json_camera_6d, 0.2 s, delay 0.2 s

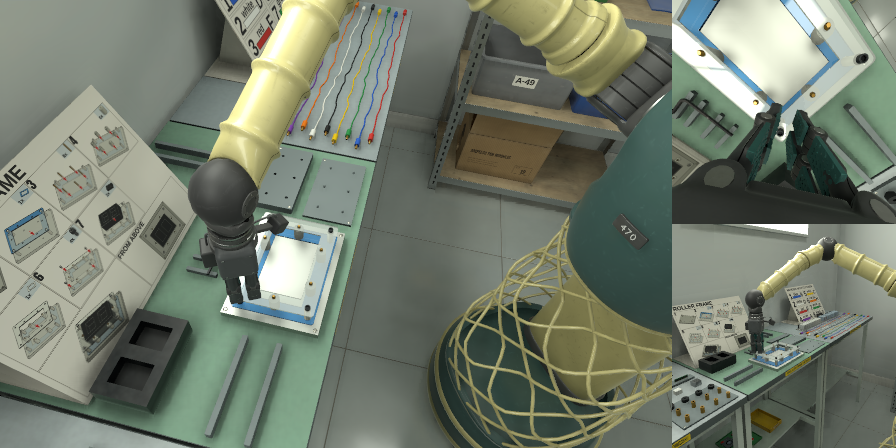R -156 105 729, -6 63 78, 27 76 -59, 18. Base. Camera 1568, 6 -63 -77
{"arm": {"position": [-0.156, 0.105, 0.729], "rotation": [0.961, -0.174, 0.213, 0.269, 0.760, -0.591], "gripper": 0.018}, "base": [0.000, 0.000, 0.000]}

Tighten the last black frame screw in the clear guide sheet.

{"arm": {"position": [-0.163, 0.099, 0.734], "rotation": [0.433, -0.686, 0.585, 0.900, 0.369, -0.232], "gripper": 0.018}, "base": [0.000, 0.000, 0.000]}
